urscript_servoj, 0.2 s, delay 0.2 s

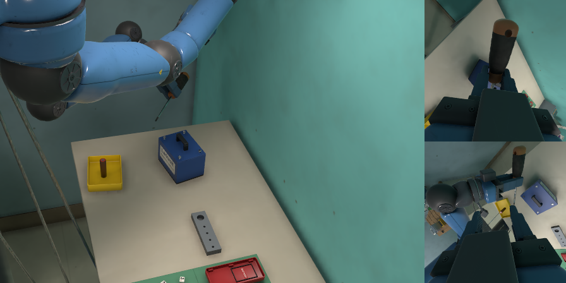R joints -43 59 47 33 -107 -8, 459 303 379, -40 33 -86, 76 -40 -51, 55. L joints 36 -4 113 32 -90 10, 460 348 199, 53 -26 -80, 48 -68 55, 27. Torso joints 808. Base. Camera 65 -897 1076, 31 71 -63, 94 -34 9
servoj([-0.7590, 1.0290, 0.8255, 0.5698, -1.8730, -0.1314]) # right
rq_move(106) # right
servoj([0.6303, -0.0706, 1.9806, 0.5553, -1.5776, 0.1705]) # left
rq_move(183) # left
set_torso([0.808])
set_base([0.000, 0.000, 0.0000])

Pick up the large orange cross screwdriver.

servoj([-0.7576, 1.0247, 0.8331, 0.5706, -1.8737, -0.1323]) # right
servoj([0.7556, -0.1428, 2.0968, 0.7357, -1.6016, -0.4852]) # left
rq_move(254) # left
set_base([0.000, 0.000, 0.0001])
